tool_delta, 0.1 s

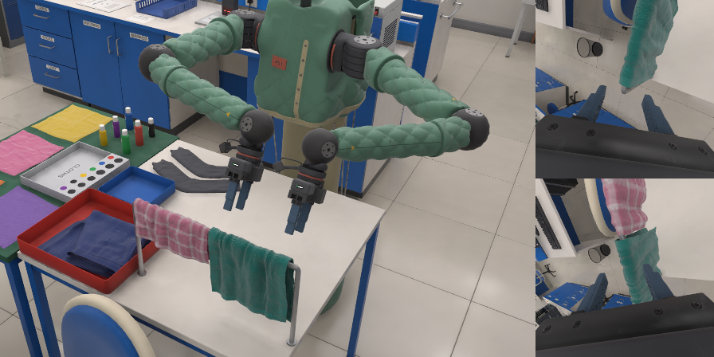R -50 889 1196, -25 86 -44, 42 50 76, 58. L 103 890 1111, -25 87 -43, 41 50 76, 59. Base. Camera 1242, 2 56 83, 100 -4 0

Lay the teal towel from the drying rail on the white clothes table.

R503501506 L501501506 B500500500
